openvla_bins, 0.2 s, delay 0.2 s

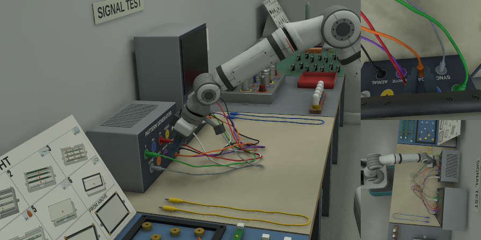R -22 91 1408, -42 79 45, -34 33 -88, 11. Camera 631, -7 -94 -33

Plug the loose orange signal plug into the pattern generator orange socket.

128 130 129 128 128 128 0
